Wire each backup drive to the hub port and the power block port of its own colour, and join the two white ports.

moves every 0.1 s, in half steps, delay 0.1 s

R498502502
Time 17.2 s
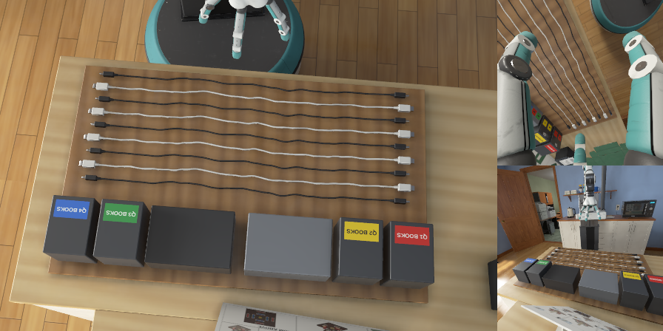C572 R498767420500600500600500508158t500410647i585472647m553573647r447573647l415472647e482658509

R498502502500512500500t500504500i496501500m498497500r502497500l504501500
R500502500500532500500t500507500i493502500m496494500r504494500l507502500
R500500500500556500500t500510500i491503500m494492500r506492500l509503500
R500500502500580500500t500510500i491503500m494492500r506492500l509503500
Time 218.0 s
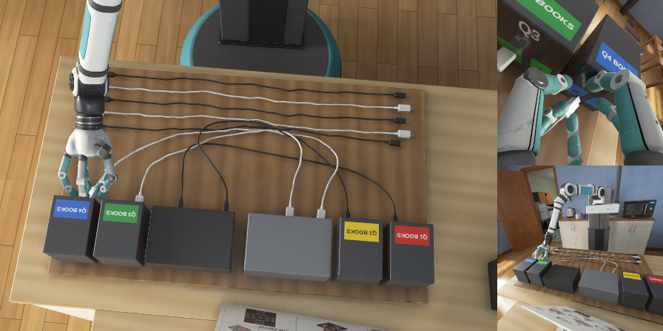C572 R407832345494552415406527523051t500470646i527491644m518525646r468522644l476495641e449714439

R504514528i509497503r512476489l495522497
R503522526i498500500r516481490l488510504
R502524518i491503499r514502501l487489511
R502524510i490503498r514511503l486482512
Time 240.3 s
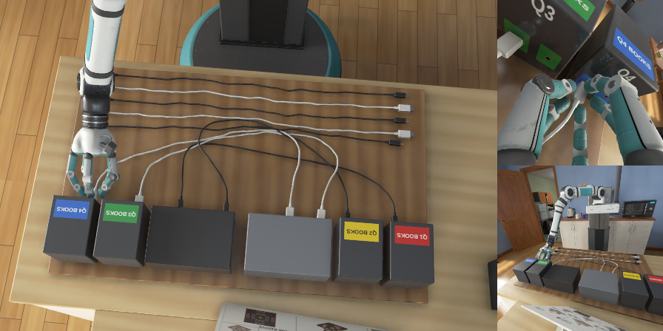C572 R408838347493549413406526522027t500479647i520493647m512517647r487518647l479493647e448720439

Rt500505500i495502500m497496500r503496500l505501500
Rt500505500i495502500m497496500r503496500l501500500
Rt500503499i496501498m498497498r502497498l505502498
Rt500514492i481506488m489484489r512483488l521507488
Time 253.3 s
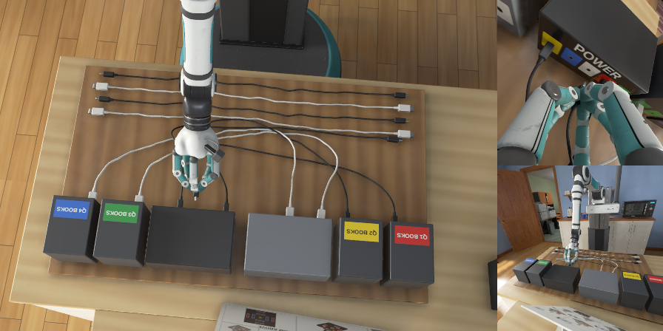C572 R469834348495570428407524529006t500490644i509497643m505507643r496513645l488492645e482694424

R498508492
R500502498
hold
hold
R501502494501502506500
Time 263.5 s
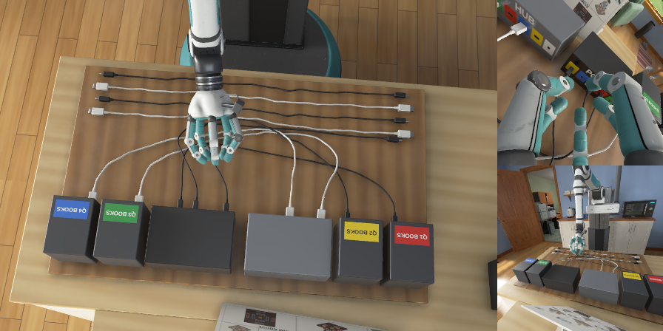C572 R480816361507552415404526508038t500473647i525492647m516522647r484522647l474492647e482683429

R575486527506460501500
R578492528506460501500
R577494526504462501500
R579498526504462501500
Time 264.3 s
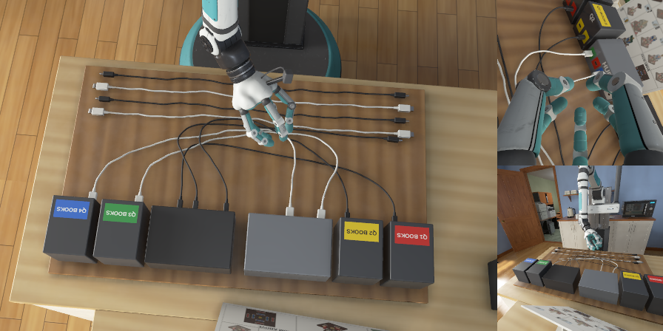C572 R517811373550560438415524454038t500473647i525492647m516522647r484522647l474492647e489675432

R577502524505462503500
R577504524505462503500
R579506524503462505500
R579510524503462505500
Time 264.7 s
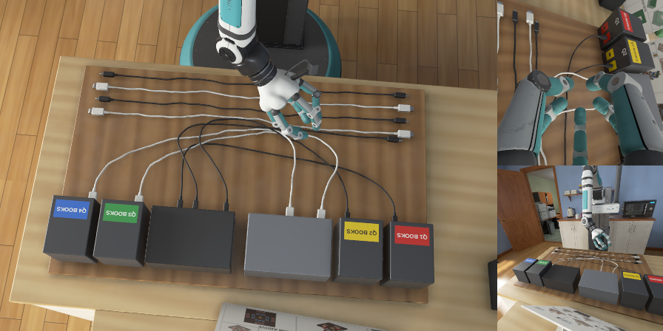C572 R534812379563563456430523433038t500473647i525492647m516522647r484522647l474492647e497674431

R578514522503462505500
R578520520503462503500
R578526518503462503500
R572538513501464506500
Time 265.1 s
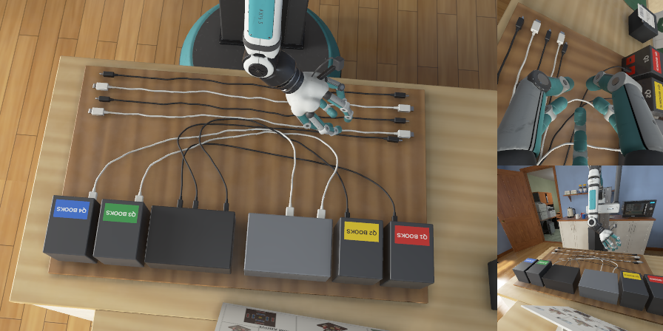C572 R551815384571567476450523416038t500473647i525492647m516522647r484522647l474492647e506676429

R567548508501468506500
R556554504500478502500
R543552501500488500500
R533546499
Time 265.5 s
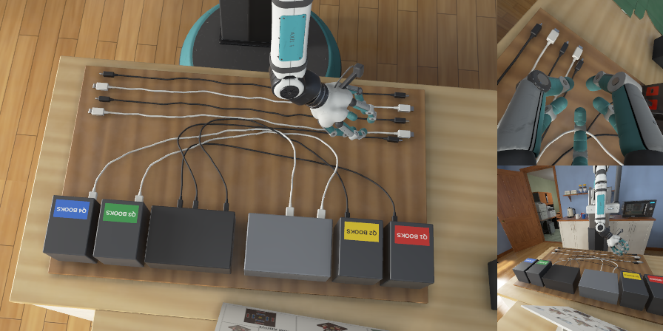C572 R565825385572569491468522408038t500473647i525492647m516522647r484522647l474492647e516685424

R524536499
R515522501
R504508501500500500500
R498502500
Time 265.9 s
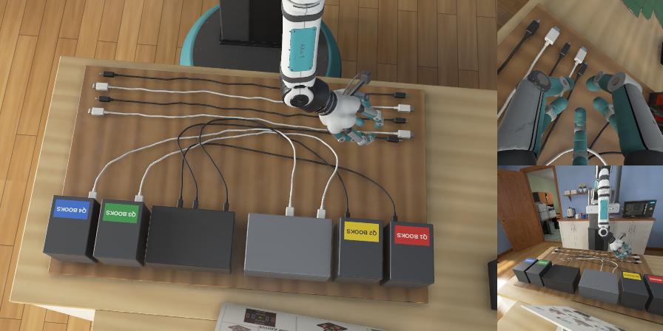C572 R570832385572569492469522408038t500473647i525492647m516522647r484522647l474492647e520692421

hold
hold
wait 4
R514504499500502500500
R530508498
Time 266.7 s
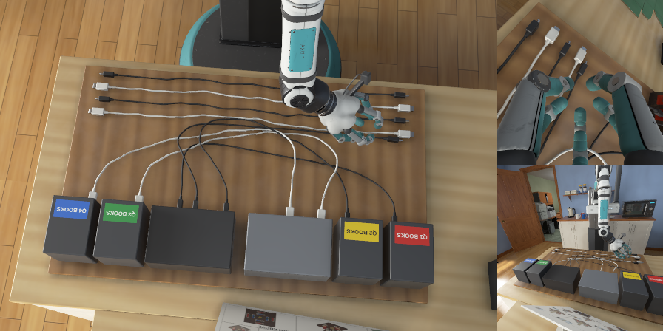C572 R570832385572569492468522408038t500473647i525492647m516522647r484522647l474492647e520692421

R548512496500504500500
R556516494
R556520494500504500500
R548524494
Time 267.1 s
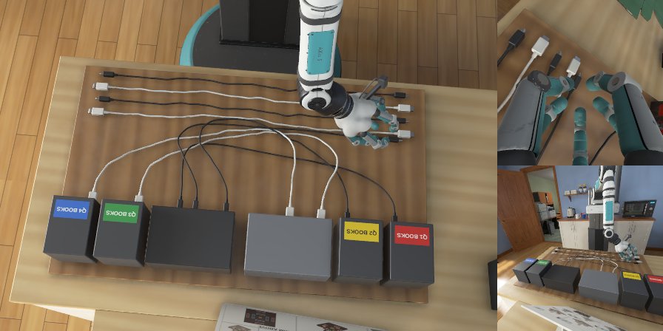C572 R580835383571569491466522409038t500473647i525492647m516522647r484522647l474492647e527695421

R534530497498502500500
R520534498
R508528500
R502520502500500500500
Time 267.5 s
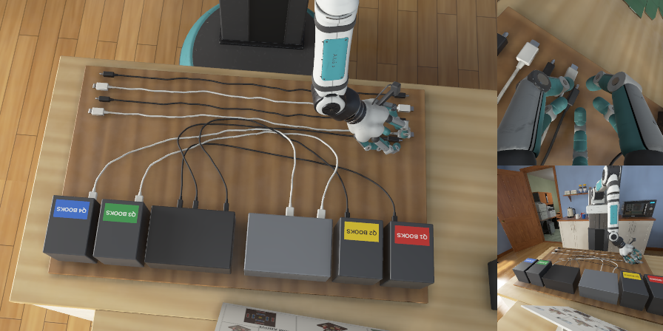C572 R587841382571570489465522409038t500473647i525492647m516522647r484522647l474492647e533701421

R500510502
hold
Rr499500500l497501501
Rr498500500l496501501
Rl495501502
R500500502
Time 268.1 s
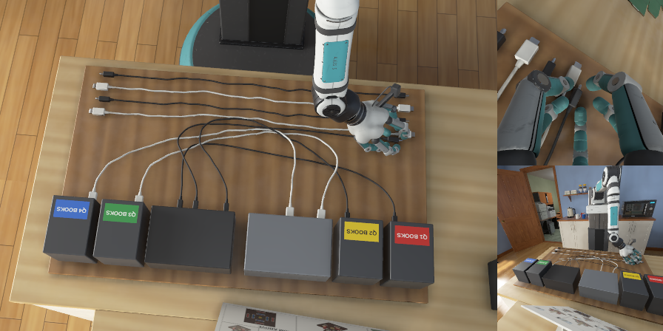C572 R587842382571570489465522409038t500473647i525492647m516522647r485521646l477491645e533703421

R501498504r498501500l494501502
Rl494501502
R499504506
R499506504r501500500l495500502
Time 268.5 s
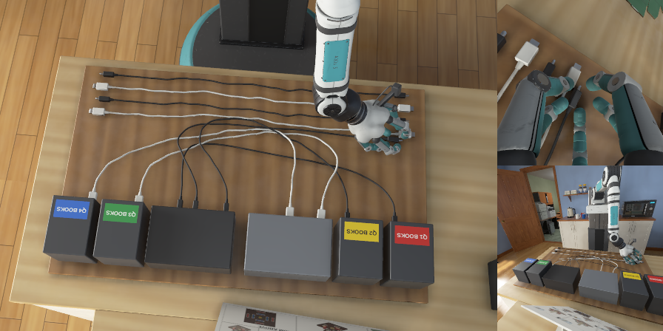C572 R587842382571570489465522409039t500473647i525492647m516522647r483522646l475493646e533703421

R499508504l494499502
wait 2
Rl492498503
Rl491498503
Rt500502500i498501500m499498500r500499500l496499502
R499508504t500505500i495502500m497495500r502496500l502501501
R499510504t500508500i492503500m495493500r504494500l506502501
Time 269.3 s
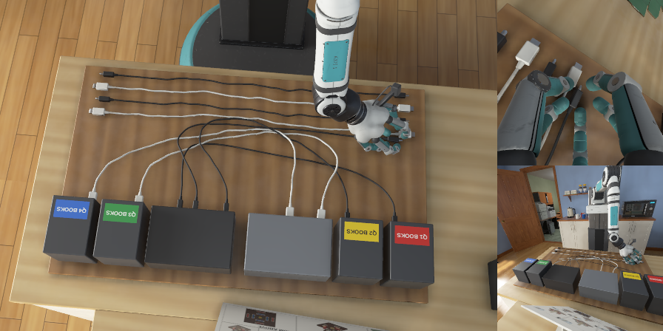C572 R587842383571570489465522409038t500473647i525492647m516522647r485522646l477493646e533703421

R500510502t500510500i490503500m493491500r506492501l508503502
R500510502t500506500i495502500m496495500r502496501l502502502
R500508502t500505500i494502499m496495499r497502500l495500500
R500508502t500502499i496501498m497496498r500495498l502503499
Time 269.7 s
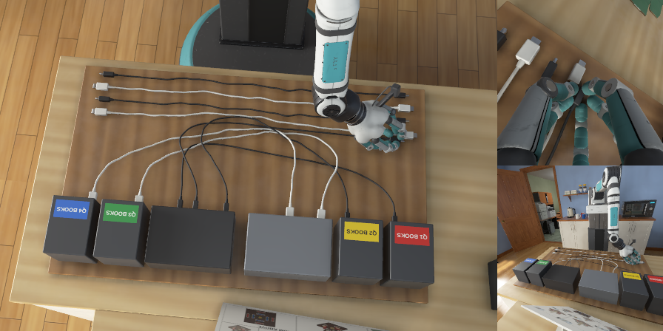C572 R587844383571570489465522409019t500483647i517495647m510514647r491517647l486493647e533704421

Rt500506497i490503495m494492495r504489495l509506496
Rt500511493i485505490m490487490r508484491l515508492
Rt500513492i483506488m489485488r510481488l518510488
Ri485505490
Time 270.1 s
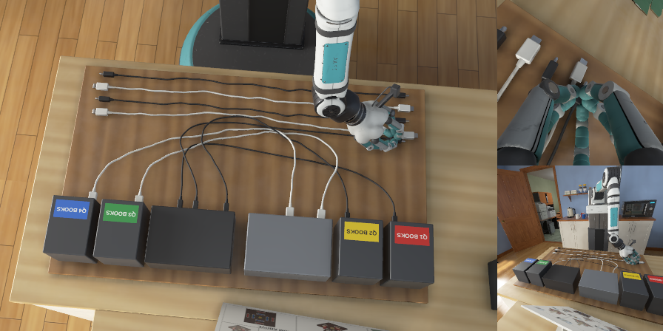C572 R587844383571570489465522409009t500488645i509496644m505508644r494515645l489492645e534705421

Rt500510494i487505491
hold
hold
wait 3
R498488500
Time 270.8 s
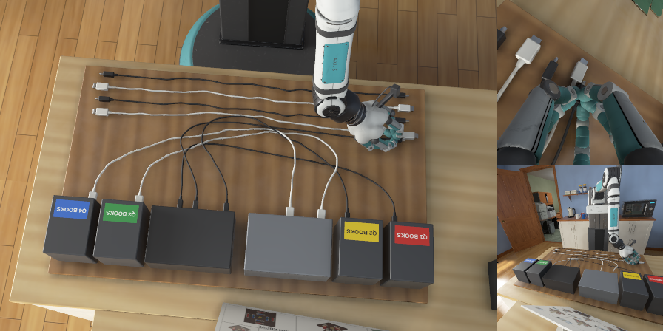C572 R587844383571570489465522409007t500489644i508497643m505507643r495514645l489492645e534705420

R498474500
R495456503500502500500
R491442504500506500500
R484432503500518500500
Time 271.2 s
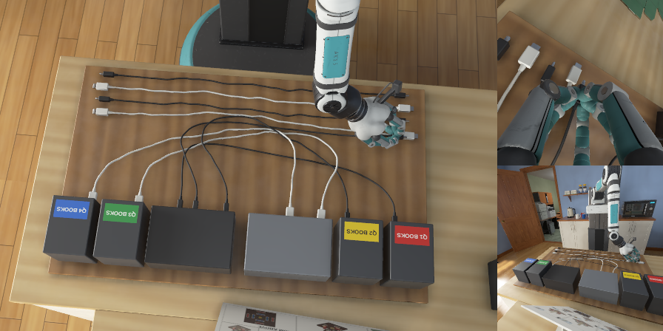C572 R587837383571570489464522409007t500489644i508497643m505507643r495514645l489492645e533700422

R479432507500528498500
R477434509500534498500t500504498i495503497m495494496r502489495l508507495
R475438507500536498500t500498501i504500502m500501501r497496500l500505500
R475438507500536500500t500498501
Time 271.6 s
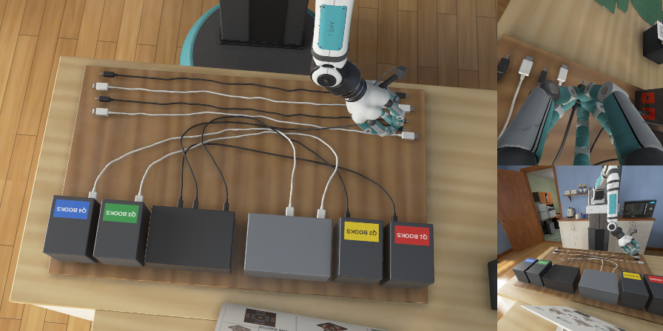C572 R583823383567569474446522419008t500488644i508497643m504508643r495514645l489493645e532684427

R473440508500538500500i503500501r497495499
R471442508500538498500
R465446508500538498500t500505497i493503496m496494496r502488494l509507494
R459450507498536500500t500510494i486505491m492488491r507482489l516509489
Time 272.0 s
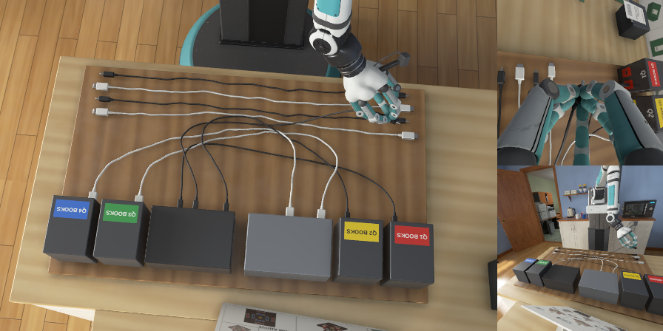C572 R576810384558569456426523437011t500486645i512496645m505508644r493515646l487493646e531671436

R453456508498536500500t500512493i484506489m491487489r509481487l518509487
R446464507500538498500t500510494i486505490m492488490
R442472508500538498500t500508495i486505491m494491493r510487490l515505490
R438478507500538500500t500494504i505498504m506506506r498504503l496499504
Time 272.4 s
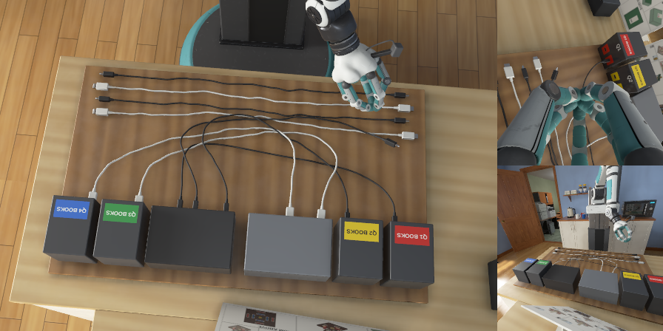C572 R565801385544568442411523460001t500490643i509497643m501504641r492509644l491497643e530661444

R436484508498538500500t500495503i506499503m505507505r499503502l495499503
R436490508498538500500t500498501i501500500m502502502r501500500l500501500
R436496508498538500500t500499501i501500501m502503502r500500501l499500501
R434500508500538500500t500501500i499500499m499499500r501499499l502501499
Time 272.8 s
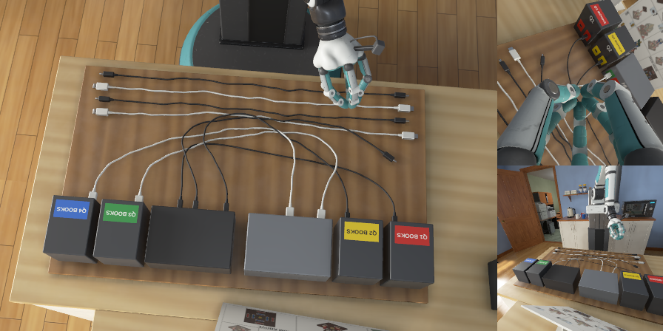C572 R551797386527568431404523485009t500487646i513496645m505509645r491512646l488497646e528656448

R434504506500538500500t500506497i492503495m494493495r506492495l509503495
R435506502498538500500t500512493i483505489m490486489r511485489l518505489
R434510500498538500500t500512493i483506490m490486489r511485489l518505489
R435514493498536500500t500504497i493503496m496494496r505493495l508503495
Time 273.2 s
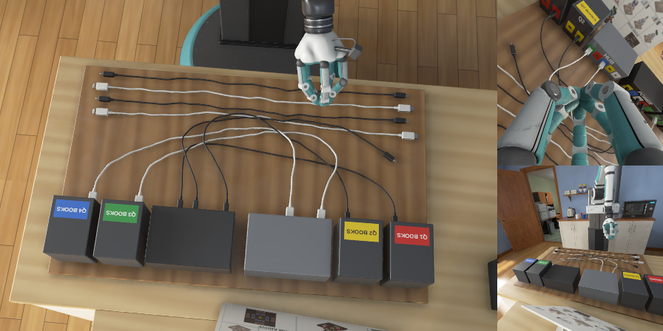C572 R537798387507567426404523512003t500490644i510496643m503506644r493509645l492497644e527656449

R434520486498534500500t500498501i501500501m501501501r500500499l499500500
R429530472500526500500m500501500l499501500
R428542458500516500500i501501500r500499499
R435552442r501498499
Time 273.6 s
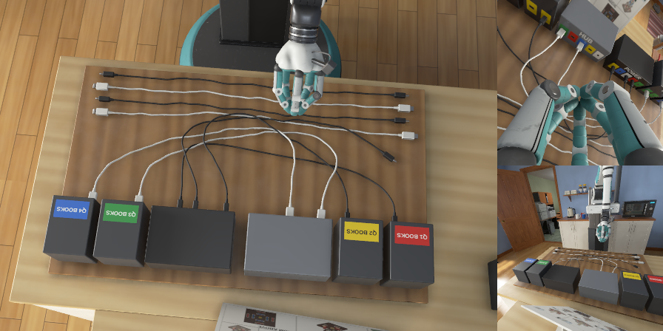C572 R522803382491567426409524533007t500487645i512496645m504507645r491511645l490497645e525660443

R447560434t500501499i499501499
R460564427l502501499
R469566423t500506497i492503495m495493495r506492495l509503495
R473566424t500501500i498501499m499499500r502498499l502501499
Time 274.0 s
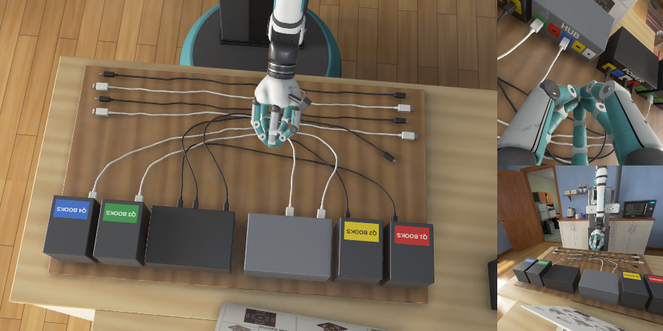C572 R511816367490567426409524534007t500488645i512496645m504507644r491511645l490497645e517672431

R476562427r501498499
R482556434
R486550444
R490540455m499499499
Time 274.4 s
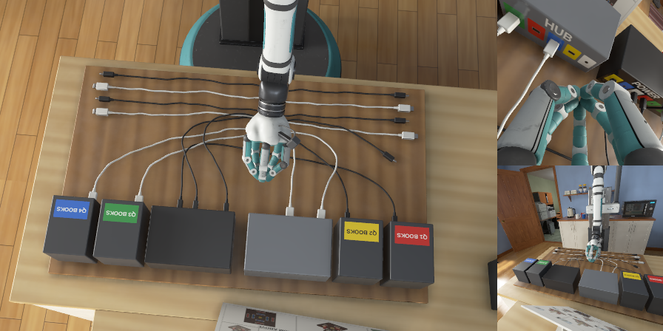C572 R507829352490567426409524534007t500488645i512496645m504507645r491511645l490497645e512687423

R494532464
R497524474
R497516484l502501499
R498508492
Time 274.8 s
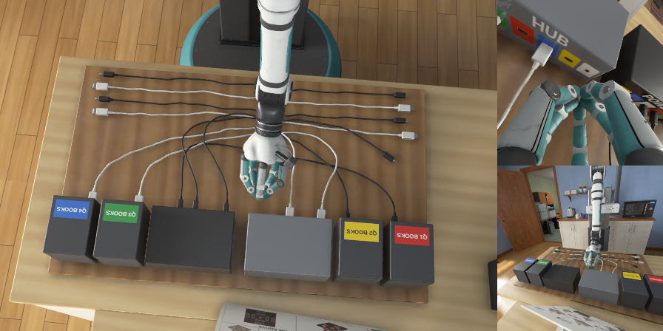C572 R506835345490567426409524534007t500488645i512496645m504507645r491511645l490497645e511696419

hold
R500500502
hold
R499498504
R501484514t500497500i502500500m502503500r499501499l498499500
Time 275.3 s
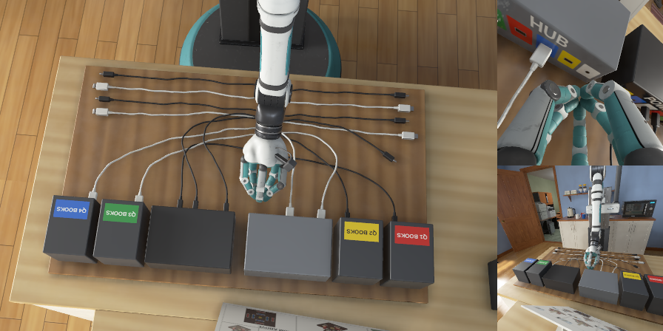C572 R506835344490567426409524534007t500488645i512496645m504507645r491511645l490497645e511697419

R504468528t500490501i509497502m507510502r495507501l490497502
R511452541500496500500t500486501i513496502m510514502r492510501l485495502
R518444547500488500500
R531442549500476500500m506507501r496506501
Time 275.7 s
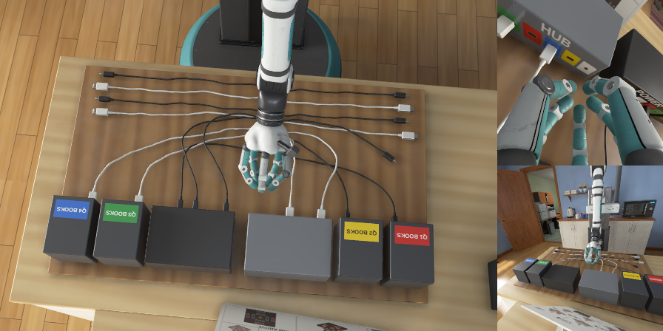C572 R507829349491567426409524533023t500479646i519494646m509515646r487516646l483495646e512690422

R541448550502468500500
R556460549502464500500l498499500
R568474549502462502500i501500500
R576486547500462500500m501500500r501500500
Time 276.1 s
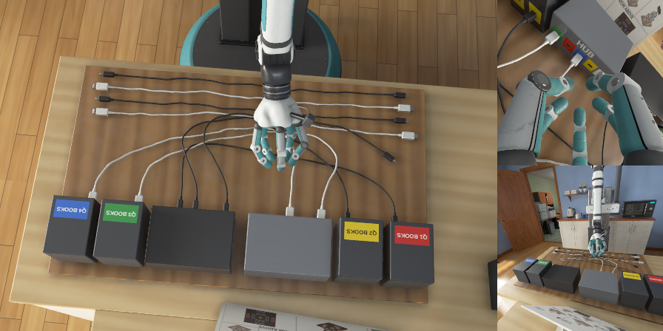C572 R516818359506567426404523513038t500473647i525492647m515521647r483522647l475492647e512677428

R578492547500462500500
R578496547502462500500
R577498545502460500500
R579502542502460500500
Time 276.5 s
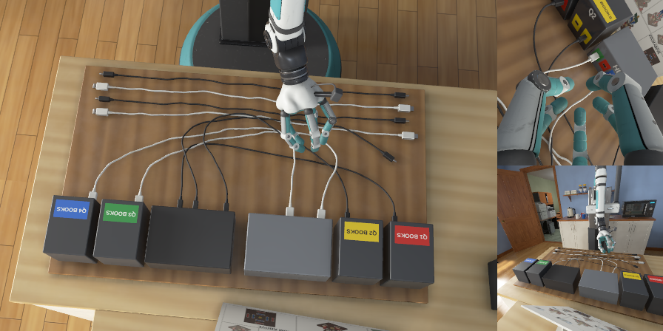C572 R536815370528568432404522483038t500473647i526492647m516521647r484522647l474492647e516673430

R579508542500462500500
R581512542500462500500
R578518541502462500500
R574530531502462500500
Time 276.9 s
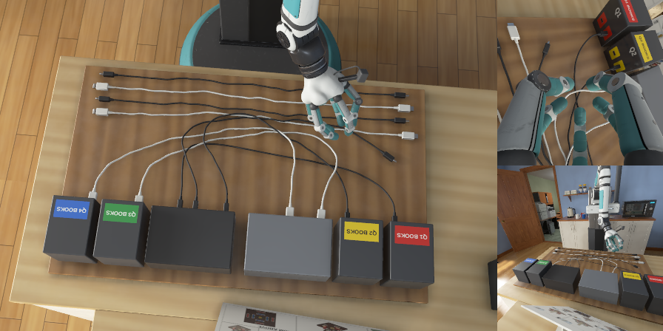C572 R553817380545569443412522457038t500473647i526492647m516521647r484522647l474492647e521674431

R566544521500466500500
R552552511500476500500
R536550505500488500500
R525542501500494500500
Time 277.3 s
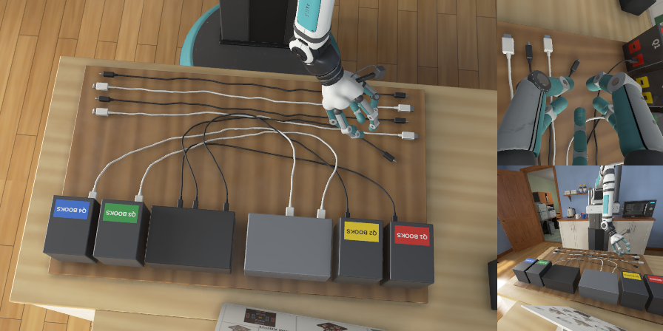C572 R567826384556569454423522440038t500473647i526492647m516521647r484522647l474492647e527681428

R516534501
R508520500
hold
hold
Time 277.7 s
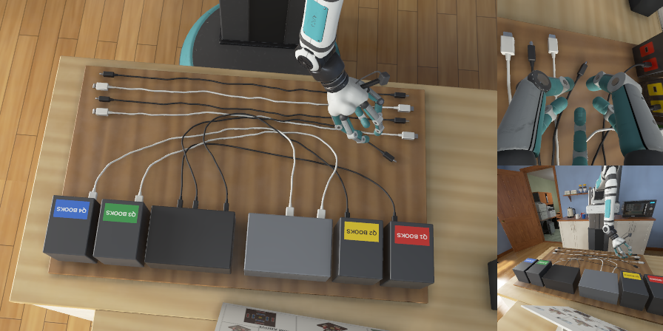C572 R570832383556569455424522438038t500473647i526492647m516521647r484522647l474492647e531688425

hold
R510504492
R524508480500502500500
R539512471
R544516466502502500500
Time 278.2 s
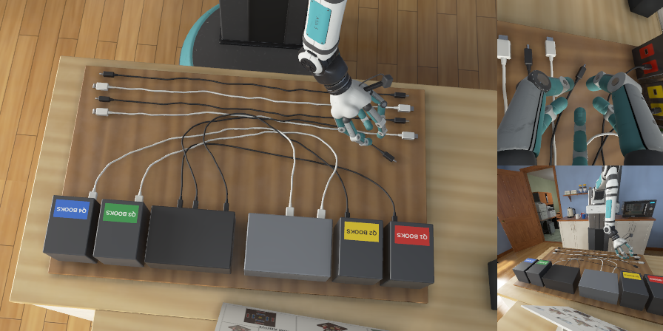C572 R572832382556569455424522439038t500473647i526492647m516521647r484522647l474492647e533689425

R542520466
R536524470500502498500
R524530480
R514534489
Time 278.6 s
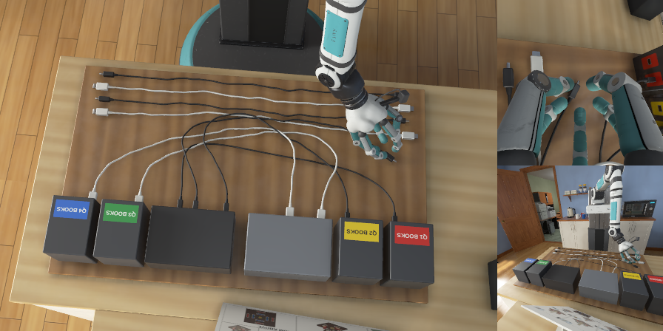C572 R582837374556569455423523440038t500473647i526492647m516521647r484522647l474492647e538695425

R507528496
R502520500
R500510500
Rl499500500
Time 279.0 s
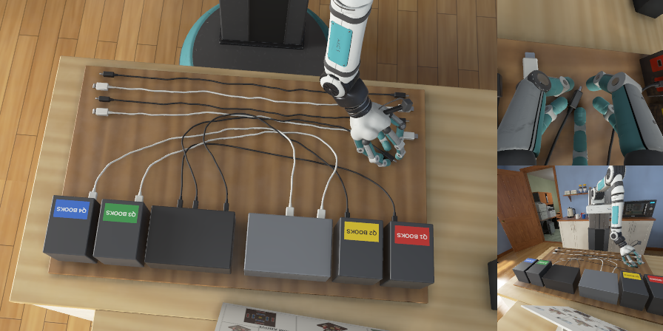C572 R584842372556569454423523440037t500473647i526492647m516521647r485521646l475492647e540701424

hold
Rr498501501
Rt500502500i498501500m498498500r499500501l500501501
R498504500t500505500i494502500m496495500r502497501l504502501
R498506500t500508500i491503500m495493500r504494501l507503501
R498508500t500510500i489503499m494491499r505492500l509504500
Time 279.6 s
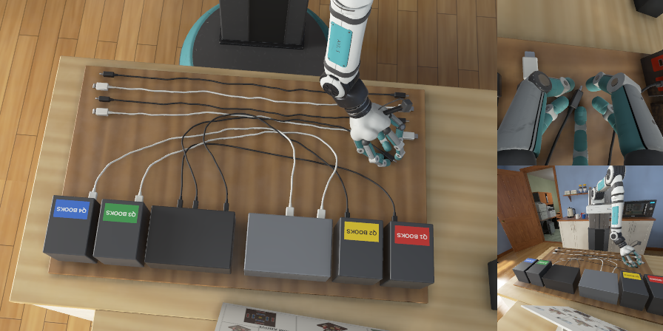C572 R584843372556569454423523440033t500475647i524493647m514520647r487520646l477492646e540701424

R498508500t500505500i494502500m496495500r502495500l505503500
R498506500t500505500i494502500m496495500r498500500l498501500
R498506500t500501499i497501498m498498498r500496498l503504498
Rt500506497i492503495m495493495r504490495l509506495
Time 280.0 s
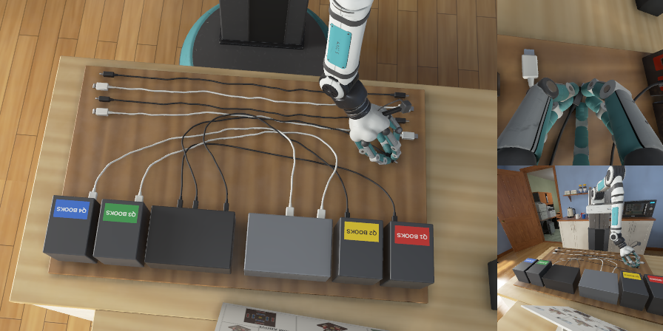C572 R584844372556569454423523440017t500484647i515495647m509513647r492516647l484492647e540702423

Rt500510494i486504490m492488490r508485491l516509491
Rt500512493i484505489m490486489r509481488l519510488
Rt500507495i489504493m493491493r506485491l514509491
Rt500500499i500501499m499499499r500493497l504506497
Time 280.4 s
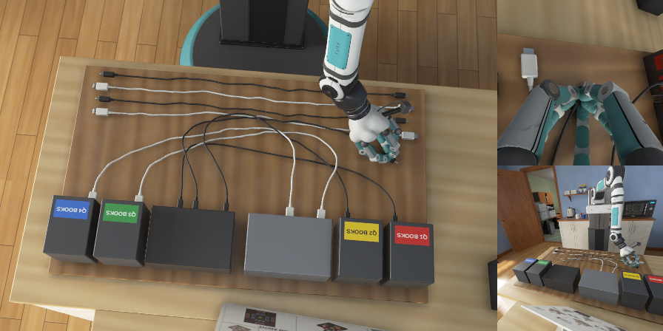C572 R584844372556569454423523440007t500489644i508497643m505507643r495514645l489492645e540703423

Rt500497501i504500501m501502501r497496499l500505499
Rt500497501i504500501r497496499
Rm500501501
Rt500500501i500501500m499500500r499494498l503505498
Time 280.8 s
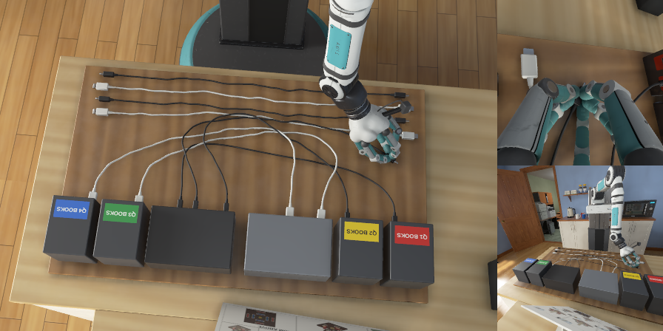C572 R584844372556569454423523440012t500486645i512496644m506509644r494515646l487492646e540703423

Rt500506497i492503495m494494495r504488493l510507493
Rt500508496i489504494m493492494r506486492l513508492
R500500502t500501498i496502497m498498497r502492495l506506495
R500496502t500491502i509498502m505508502r495502500l494502500
